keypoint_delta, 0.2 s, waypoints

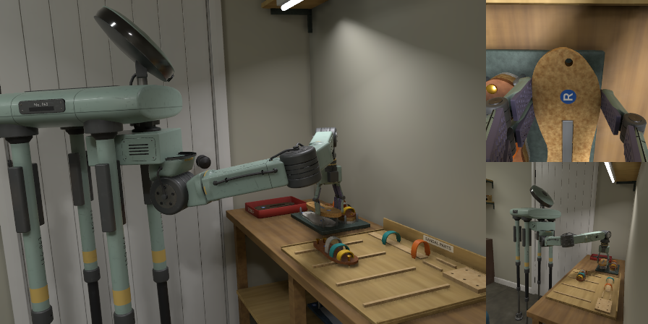R 274 379 1371, 0 100 -1, -95 0 -32, 69. Base. Camera 1259, -1 15 99, 100 6 0

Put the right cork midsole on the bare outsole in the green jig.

R488505534483499496519500508 B500500500
